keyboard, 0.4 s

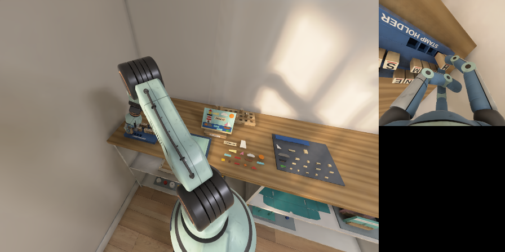R -375 657 612, -42 91 4, -89 -42 15, 26, tips 0 28 102, 16 6 150, -16 8 150. Base. Head -73 46. Camera 728, 0 72 70, 100 0 0

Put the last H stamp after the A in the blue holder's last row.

> d1 f5 x15
